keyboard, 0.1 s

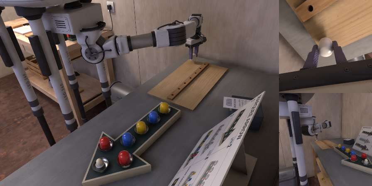R 303 543 1180, 0 100 1, -81 1 -58, 35. Base. Camera 597, -4 56 83, 100 7 0

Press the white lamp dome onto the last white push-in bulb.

> a2 r16 s4 x35
